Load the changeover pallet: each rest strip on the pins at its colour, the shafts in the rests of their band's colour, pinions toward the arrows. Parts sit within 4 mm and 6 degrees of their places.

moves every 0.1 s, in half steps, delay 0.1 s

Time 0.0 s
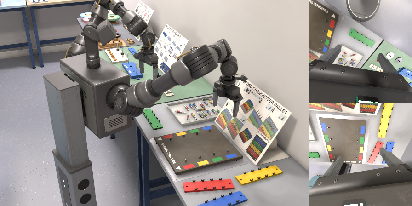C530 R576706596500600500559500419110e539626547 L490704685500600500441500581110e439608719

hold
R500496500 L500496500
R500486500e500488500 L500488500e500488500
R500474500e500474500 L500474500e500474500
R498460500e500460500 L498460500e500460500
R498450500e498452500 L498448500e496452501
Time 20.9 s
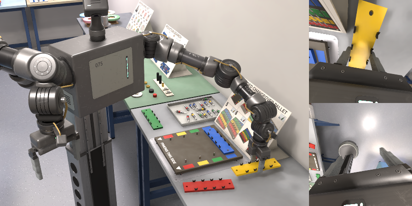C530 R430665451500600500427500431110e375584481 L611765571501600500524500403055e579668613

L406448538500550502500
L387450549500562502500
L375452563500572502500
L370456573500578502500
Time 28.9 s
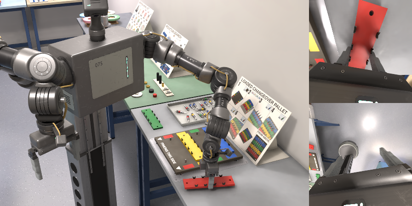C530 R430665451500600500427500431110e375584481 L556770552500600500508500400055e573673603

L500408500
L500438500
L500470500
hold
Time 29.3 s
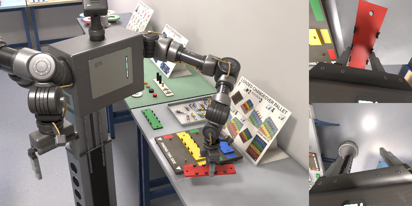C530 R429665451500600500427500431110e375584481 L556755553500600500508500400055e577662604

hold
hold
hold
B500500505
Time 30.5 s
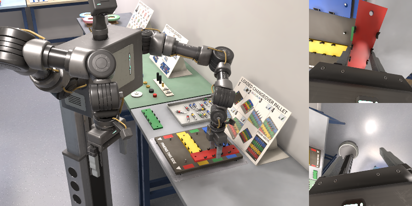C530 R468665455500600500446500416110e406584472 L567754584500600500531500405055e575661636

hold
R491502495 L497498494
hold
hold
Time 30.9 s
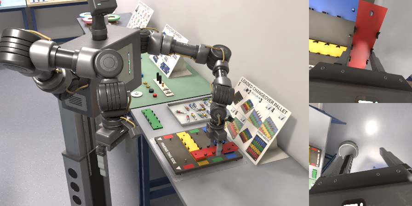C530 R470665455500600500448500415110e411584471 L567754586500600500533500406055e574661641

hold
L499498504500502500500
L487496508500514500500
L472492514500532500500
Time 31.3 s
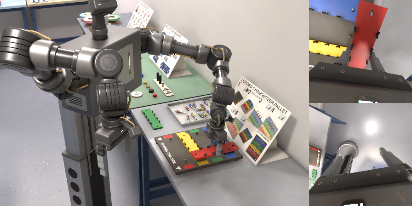C530 R471665456500600500448500415110e410584471 L567754586500600500532500405055e574661641

L445488529500558500500e508470513
L425484542500582500500e508466513
L410482554500598500500e506472513
L405482557500604502500e504484512
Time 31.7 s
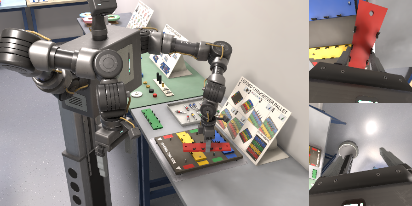C530 R470665455500600500448500415110e410584471 L556752592501600500491500400055e575657643

L403484557500606502500e500490500
L402486555500606502500
L408488550500602502500
L417492545500590502500e495488464
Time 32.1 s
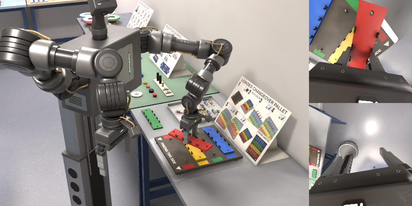C530 R470665456500600500448500415110e410584471 L537749603500600499428500430055e575655644

L438498536502568500500e494488456
L459502526502544500500e494500469
L479506513500522500500e496508488
L493506505e500504498
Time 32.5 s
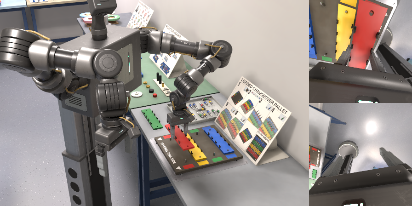C530 R470665455500600500448500415110e410584471 L526749609500600500406500466055e574655638

L500504500500502500500e500502498
hold
hold
hold
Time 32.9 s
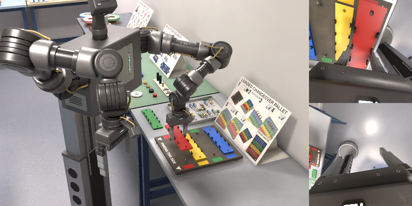C530 R470665456500600500448500415110e410584471 L526750609500600500405500468055e574656637

L500528502
L501558504
L501576506
L500568502
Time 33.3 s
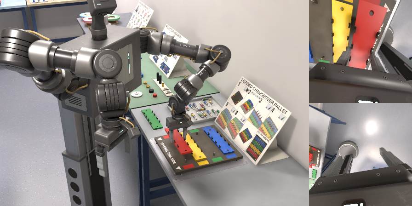C530 R470665455500600500448500415110e410584471 L526757610500600500405500468055e573660638

L500552502
L498534500
L498524500
L498520500
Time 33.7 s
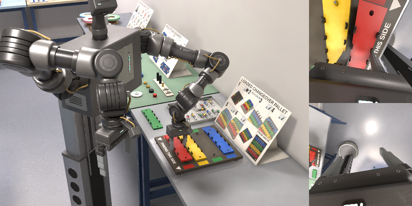C530 R470665456500600500448500415110e410584471 L526766610500600500406500467055e572670641

L501520504
L501516504
hold
hold
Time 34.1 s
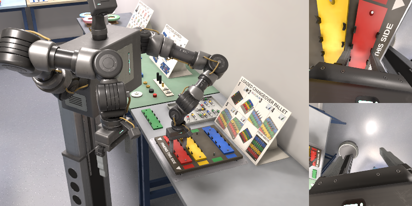C530 R470665455500600500448500415110e410584471 L526770609500600500406500467055e571673642

hold
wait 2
L501502504500500500510
L501502504500500500509
hold
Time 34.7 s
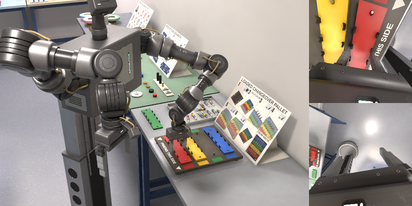C530 R470665455500600500448500415110e410584471 L526770609500600500406500467055e571673642

hold
L500500500
hold
L500484500
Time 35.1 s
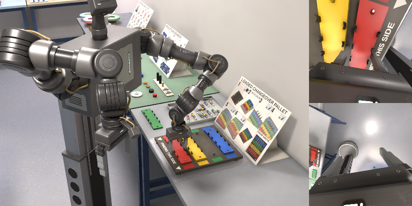C530 R470665456500600500448500415110e410584471 L526770610500600500406500467064e571673642

L500456500e511462489
L513432519500486500500e520440512
L533422552500462500500e526426561
L550432592500434502510e522428622
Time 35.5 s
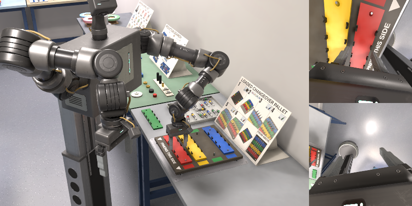C530 R470665455500600500448500415110e410584471 L527763610500600499406500465064e572667642

L556450618500414502500e510444666
L547472631500400502500e489462681
L535486633500392500500
L519496629502390500500
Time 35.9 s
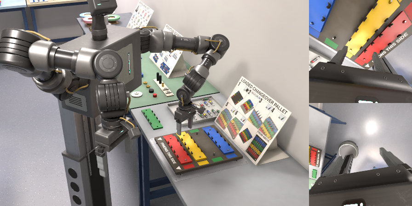C530 R470665455500600500448500415110e410584471 L536753630500600499436499423074e575656670

L506500620502390500500e435500666
L489506616502390500500
L478508612500388500500
L464512610500388500500
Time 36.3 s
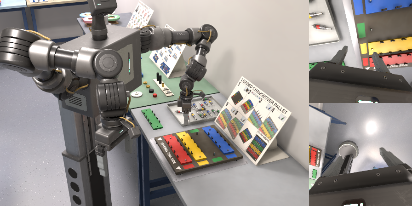C530 R470665455500600500448500415110e410584471 L538753654500600500505500400074e563655703

L451514603500390500500
L436516597502390500500
L421516591502390500500
L406518585500390500500
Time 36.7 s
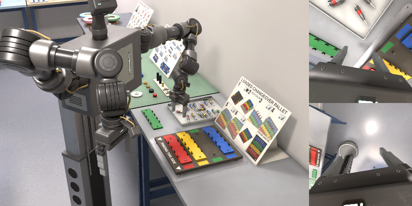C530 R470665456500600500448500415110e410584471 L529755674500600500571500430074e545653726

L393520577500392500500
L392520567500402500500
L404518551500422500500
L416516539500436500500
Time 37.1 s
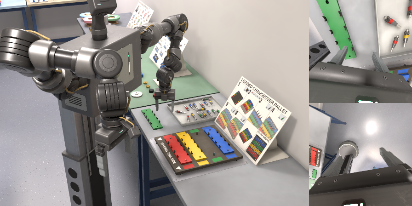C530 R470665456500600500448500415110e410584471 L510759689500600500600500494074e530648738

L433514527500452500500
L448514519500464498500
L467510510498478498500
hold
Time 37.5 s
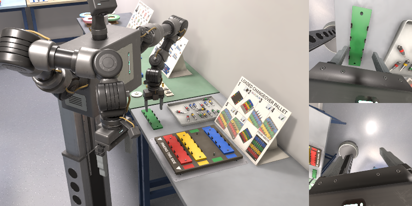C530 R470665455500600500448500415110e410584471 L496762695500600501596500529074e531653736

hold
hold
hold
hold
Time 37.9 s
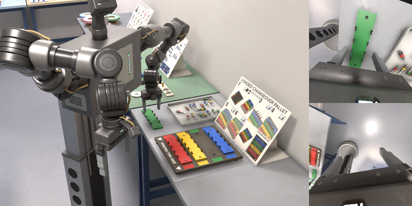C530 R470665456500600500448500415110e410584471 L494763696500600500594500533074e532656735

L499522494e505524493
L499542490e512546482
L499556490e513556478
L501552496e510546481
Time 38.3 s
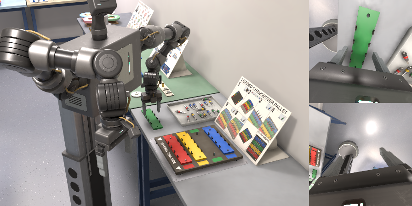C530 R470665455500600500448500415110e410584471 L494768695500600500594500533074e533660734

L502544498e504536487
L500532500e501524492
L500520498e496514499
L498510502
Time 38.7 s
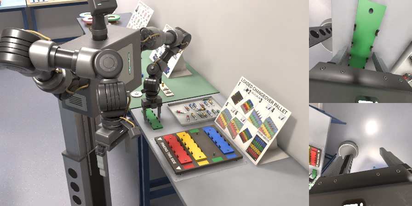C530 R470665456500600500448500415110e410584471 L494776694500600500594500533074e534667731

hold
hold
L500498500502500500471
hold
hold
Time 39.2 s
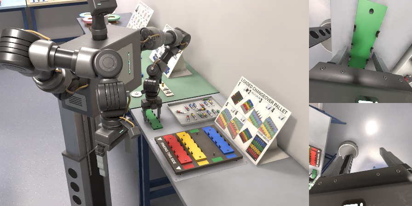C530 R470665456500600500448500415110e410584471 L494777694500600500594500533074e534668731

hold
hold
hold
hold
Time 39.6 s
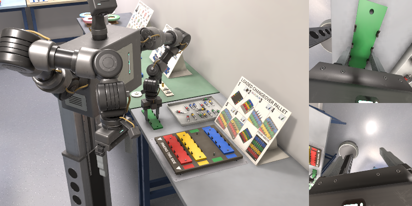C530 R470665456500600500448500415110e410584471 L494776694500600501594500533055e534668731

hold
L502470498
L509442495e482442529
L540432483
L569440469498500500500
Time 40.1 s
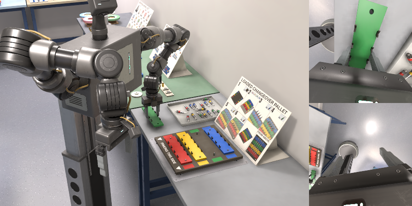C530 R471665456500600500448500415110e410584471 L495770694500600501594500533055e533664733

L591450454
L596458447
L598466445
L602470432
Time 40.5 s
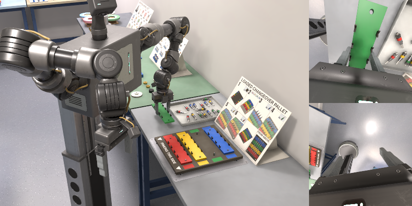C530 R470665455500600500448500415110e410584471 L512761685500600499594500533055e533651735

L610470419502500500500
L615470404
L612472397e591538405
L604474388e591530391
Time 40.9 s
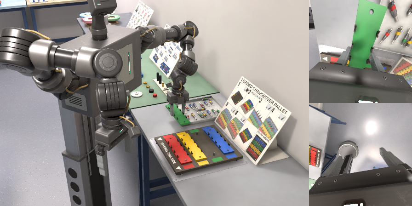C530 R470665456500600500448500415110e410584471 L532755670500600499594500533055e543658726

L599476380e591514379
L588478373e588496373
L578480371e585472362
L568482372e573462363
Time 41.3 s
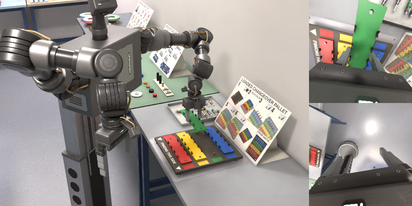C530 R470665456500600500448500415110e410584471 L550751647500600500594500533055e561661705

L560484375e556470370
L543492400e535488397
L525498428
L511504462
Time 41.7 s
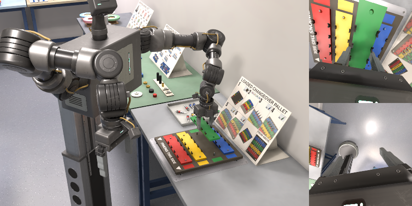C530 R470665455500600500448500415110e410584471 L561749625500600500594500533055e572656681

hold
L500504500
hold
hold
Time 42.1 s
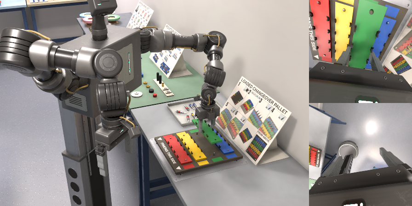C530 R470665456500600500448500415110e410584471 L562749622500600500594500533055e573656676

hold
L498528500
L498558500
L496574503502502500500
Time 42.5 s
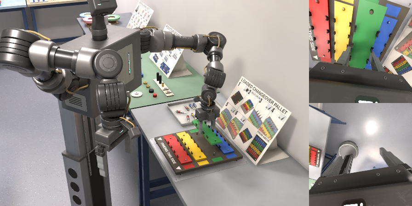C530 R470665455500600500448500415110e410584471 L561753622500600500594500533055e573657676

L500566500
L500550500
L500534500
L498524500
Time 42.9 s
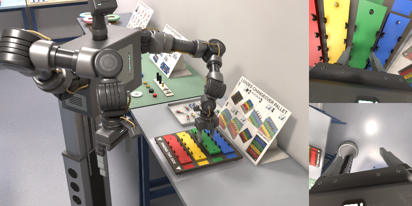C530 R471665456500600500448500415110e410584471 L561765622500600501595500532055e572666674

L498520500
L498518502
L500514502
L500508502
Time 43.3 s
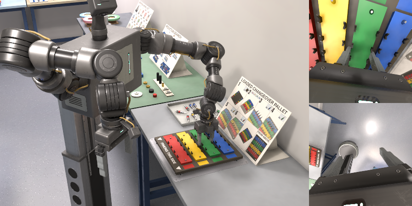C530 R470665455500600500448500415110e410584471 L561769622500600500595500532055e571669674

hold
L498500502500500500500
hold
hold
L498502502500500500510
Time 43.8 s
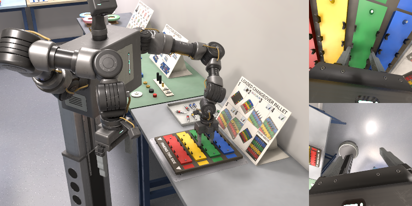C530 R470665455500600500448500415110e410584471 L561769622500600501595499532055e571669674

L498502502500500500509
hold
hold
hold
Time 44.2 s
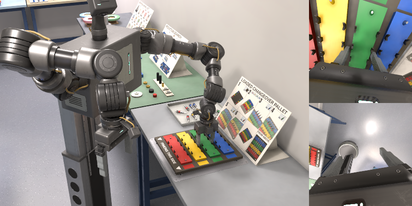C530 R470665455500600500448500415110e410584471 L561770622500600501595499532064e571670674

hold
L500482500500502500500
L501452504500504500500e507464509
L507432525500528500500
L514432563500568500500
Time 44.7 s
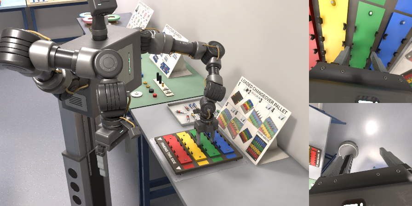C530 R470665455500600500448500415110e410584471 L561766622500600501595499531064e572667674

L519450596500602502460
L522466610500616502460
L523482612500618500460
L523490612500618500500e455470603
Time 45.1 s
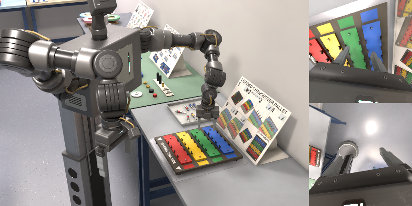C530 R470665455500600500448500415110e410584471 L565756637500600500597500476064e569657691

L522494610500618500500e452468595
L522496608500620500500
L522502608500620500500
L522506610500620500461
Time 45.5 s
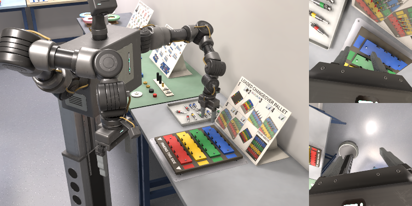C530 R470665455500600500448500415110e410584471 L569754659500600500552500414058e560652709

L523510612500620500500
L523514612500618500500
L522518608500618500500
L522524608500620500500
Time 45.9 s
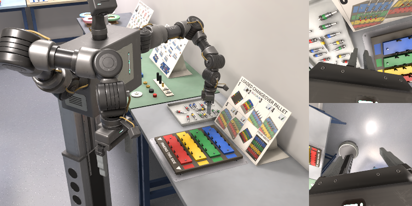C530 R470665456500600500448500415110e410584471 L573756680500600500476500403019e549650723

L522530606500618500500
L522542604500614498500
L517548581500588498500
L508550549500554500500
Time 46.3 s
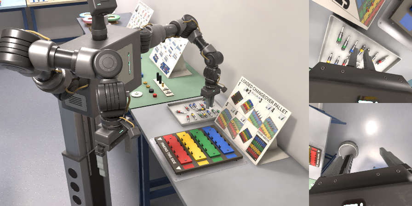C530 R470665455500600500448500415110e410584471 L577762700500600500415499447019e543650728

L504540518500522500500
L503524504
L500510498
hold
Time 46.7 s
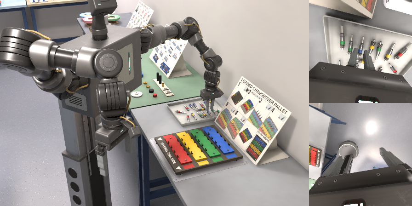C530 R470665456500600500448500415110e410584471 L579770707499600500405499470019e544652727

hold
hold
hold
L500516500500496500505
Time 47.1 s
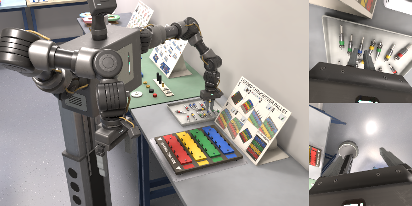C530 R470665456500600500448500415110e410584471 L578770707500600500405500469019e544653726

L498532500500492500500
L496532501500492500500
L498520502
hold
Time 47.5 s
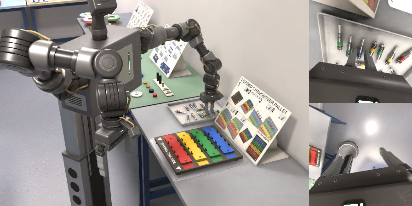C530 R470665455500600500448500415110e410584471 L578775707500600500406499466024e546655725

L500502500
hold
L500500500500500500483
L500500500
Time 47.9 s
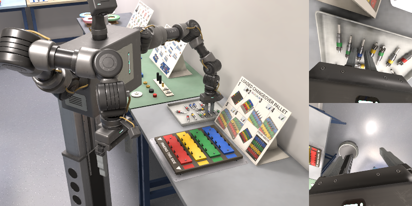C530 R470665456500600500448500415110e410584471 L578776707500600500406500465024e546655724

hold
hold
hold
hold
hold
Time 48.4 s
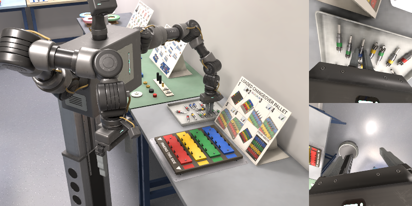C530 R470665456500600500448500415110e410584471 L578776707500600500406500465013e546655724

hold
L500470498
L501442490500496500500
L502424453500478500500
L502426411500456500500
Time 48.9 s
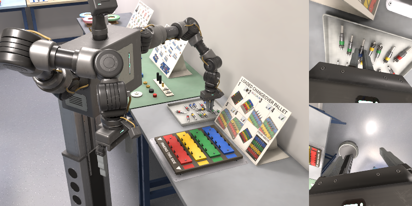C530 R471665456500600500448500415110e410584471 L579769706500600500407500463013e544653726

L508438376500442500500
L510452362500436500500
L511466355500432502500e566504431
L509474356502432502500
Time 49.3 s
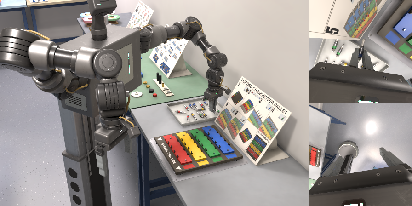C530 R470665456500600500448500415110e410584471 L580758682501600499427500431013e548651723

L509480356500430500500
L507486356500430500500
L507492354500428500500
L507496354500430500500
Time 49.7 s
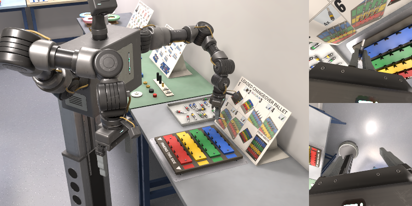C530 R470665456500600500448500415110e410584471 L582754655500600500466500406013e561653706

L509504354500430500500e552518372
L509510356500432500500
L508522364500436500500
L505536384500444498500
